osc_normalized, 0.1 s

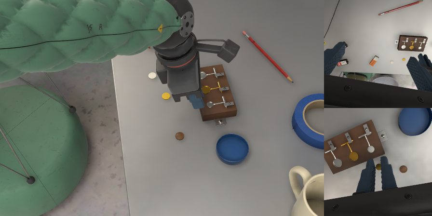R 680 -325 59, 26 0 -97, 0 -100 0, 12. L 757 -105 271, 0 0 -100, 0 -100 0, 110. Camera 646 -772 670, -4 57 -82, 100 1 -5

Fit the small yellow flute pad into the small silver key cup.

[0.053, 0.013, -0.035, 0.000, 0.000, 0.000, 0.82, 0.006, -0.004, -0.005, 0.000, 0.000, 0.000, -1.00]
